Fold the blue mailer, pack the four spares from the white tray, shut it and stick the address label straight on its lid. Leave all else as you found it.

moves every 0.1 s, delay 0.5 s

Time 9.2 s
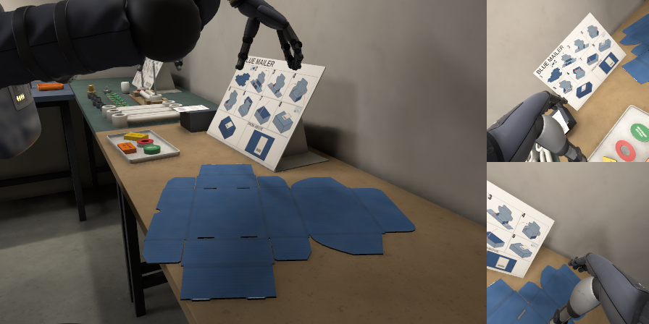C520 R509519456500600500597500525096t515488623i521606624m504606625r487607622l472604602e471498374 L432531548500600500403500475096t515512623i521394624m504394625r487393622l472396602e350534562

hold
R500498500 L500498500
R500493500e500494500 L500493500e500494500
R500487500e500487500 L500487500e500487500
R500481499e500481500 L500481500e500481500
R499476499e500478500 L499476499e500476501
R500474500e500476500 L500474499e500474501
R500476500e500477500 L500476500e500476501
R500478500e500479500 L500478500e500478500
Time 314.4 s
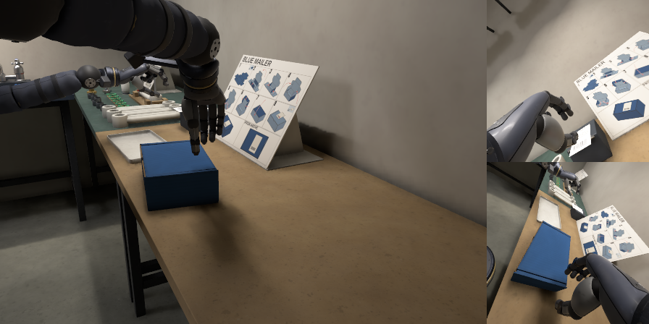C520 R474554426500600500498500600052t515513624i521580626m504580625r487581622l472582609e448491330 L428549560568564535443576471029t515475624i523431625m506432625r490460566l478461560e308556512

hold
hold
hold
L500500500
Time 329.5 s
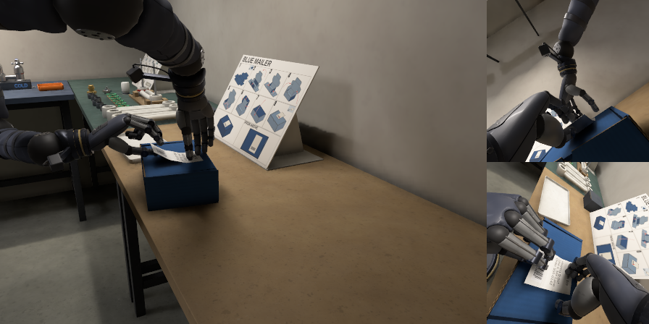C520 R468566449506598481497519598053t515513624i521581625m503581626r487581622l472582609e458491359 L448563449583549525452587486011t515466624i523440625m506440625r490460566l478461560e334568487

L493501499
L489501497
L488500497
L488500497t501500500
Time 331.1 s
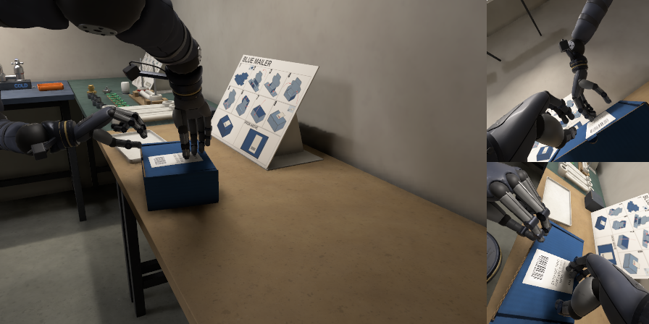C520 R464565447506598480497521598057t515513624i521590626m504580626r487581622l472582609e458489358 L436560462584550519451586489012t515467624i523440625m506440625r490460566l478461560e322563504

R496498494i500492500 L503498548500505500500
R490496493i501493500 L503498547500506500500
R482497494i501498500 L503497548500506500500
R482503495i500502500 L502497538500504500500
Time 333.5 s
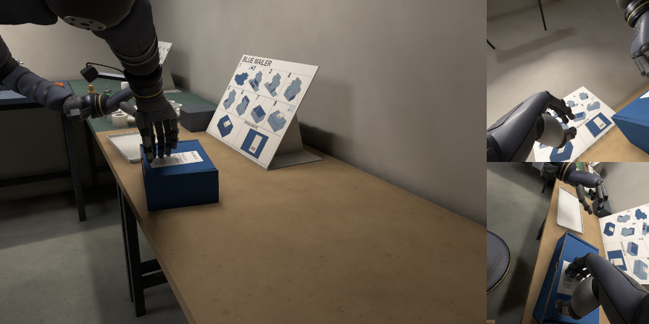C520 R448565442506598479497521598052t515513624i521580625m504580625r487581622l472582609e457488353 L436557507586550503450586498012t515467624i523440625m506440625r490460566l478461560e314533542

R501499500 L499499499
hold
L499500499
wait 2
R502480494501501500500t500496500i500504500m500504500r500504500l500505500 Lt500505500i501495500m500495500
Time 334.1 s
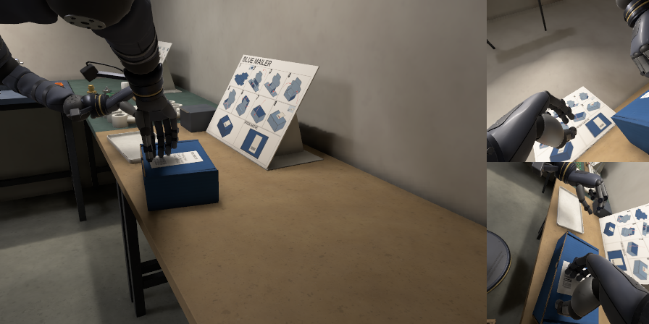C520 R448565442506598479497521598052t515513624i521580625m504580625r487581622l472582609e457488354 L436557507586550503450586498012t515467624i523440625m506440625r490460566l478461560e314533542

R506462486503503500500t500492500i500508500m500508500r500508500l500508500 Lt500513500i501487500m500487500
R513464470507506500500i500507500 Lt500521500i500479500m500479500
R519479456511509501500e474495438 Lt500523500i500477500m500477500
R523487448512511502500e465501433
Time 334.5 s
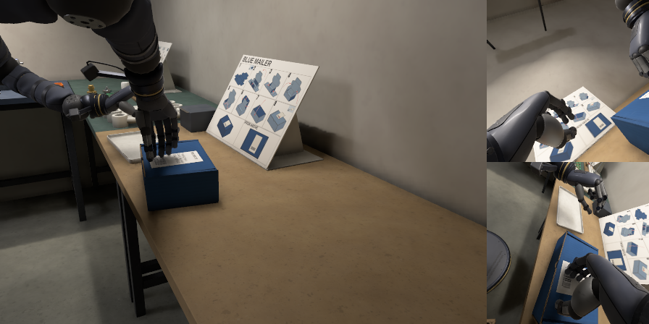C520 R448565442506598479497521598052t515513624i521580625m504580625r487581622l472582609e457488353 L436557507586550503450586498012t515467624i523440625m506440625r490460566l478461560e314532542

R523489447512511501500 Li500492500
R523489449512511501500
R521488454511510501500
R513493471507506500500
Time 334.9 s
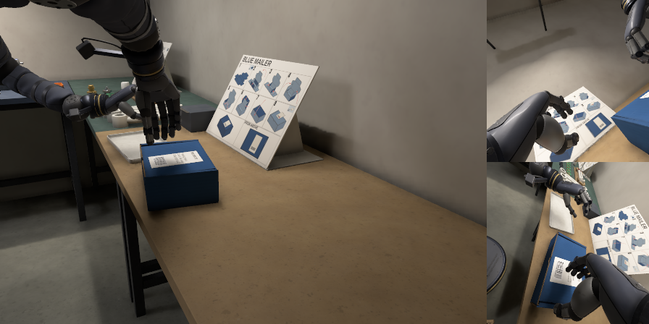C520 R453552431504599489505511599067t515506624i521588626m504588625r487588622l472590609e450483335 L436557507586550503450587498051t515486625i524420625m506420625r490460566l478461560e314532542

R505498489
R501500500
hold
hold
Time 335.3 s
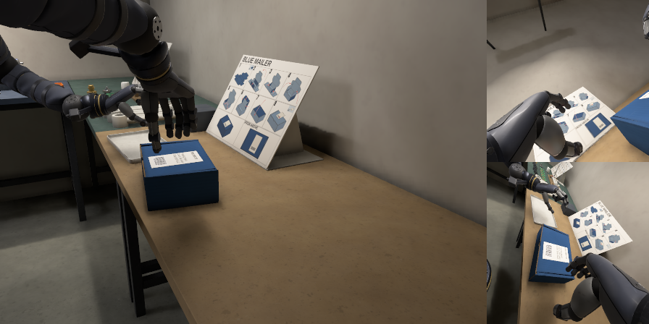C520 R463547410502600506521494598068t515506624i521588626m504588625r487589622l472590609e432486310 L436557507586550503450586498068t515494624i524412625m506412625r490460566l478461560e314532541

hold
R499500499 L500499499
R499500500
hold
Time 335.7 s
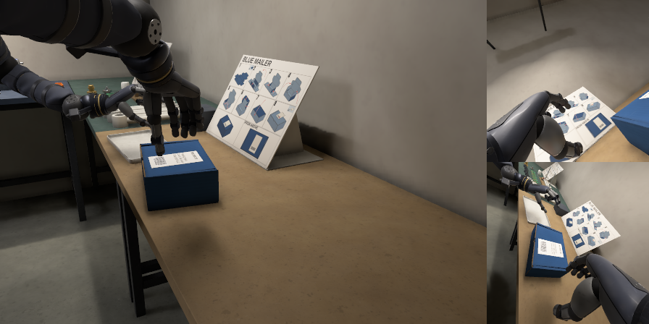C520 R464546408503600508522491597068t515506624i521588626m504588625r487589622l472590609e429486308 L436557507586550503450586498068t515494624i524412625m506412625r490460566l478461560e314532541

hold
hold
hold
hold
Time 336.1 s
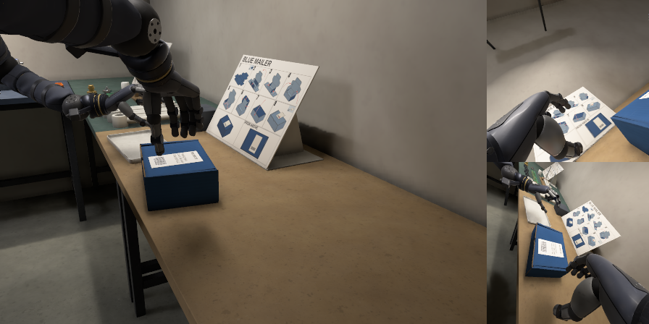C520 R464546408503600508522491597068t515506624i521588626m504588625r487589622l472590609e429486308 L436556507586550503450586498068t515494624i524412625m506412625r490460566l478461560e314532541

hold
hold
hold
hold
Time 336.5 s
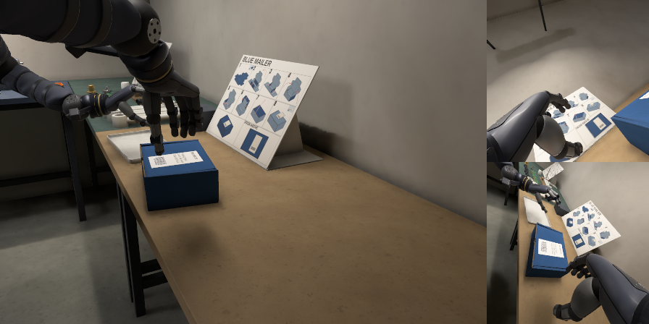C520 R464546408503600508522492597068t515506624i521588626m504588625r487589622l472590609e429486308 L436556507586550503450586498068t515494624i524412625m506412625r490460566l478461560e314532541

hold
hold
hold
hold
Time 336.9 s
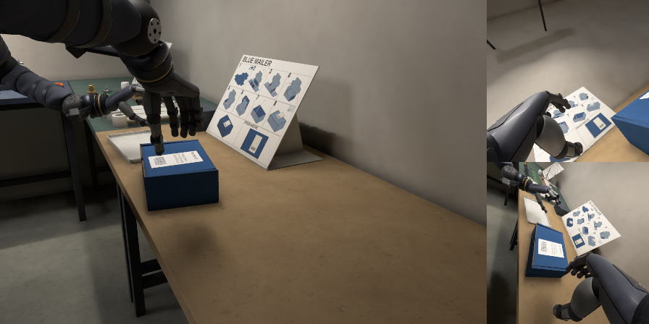C520 R464546408503600508522492597068t515506624i521588626m504588625r487589622l472590609e429486308 L436556507586550503450586498068t515494624i524412625m506412625r490460566l478461560e314532541

done
